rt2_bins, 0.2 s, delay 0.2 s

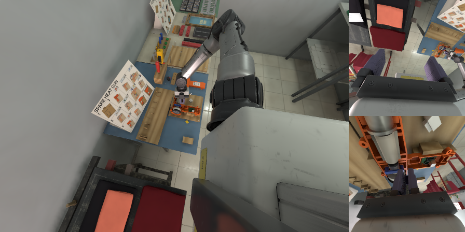R 185 -471 957, -14 33 -93, -99 -12 11, 10. L 454 119 1521, 0 0 -100, 0 -100 0, 94. Base. Head -80 69. Camera 170 -55 1711, 6 -36 -93, -98 -17 0

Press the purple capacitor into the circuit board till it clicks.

0 110 122 120 161 125 133 255 128 128 128 128 128 128 0 128 128 128 128 128
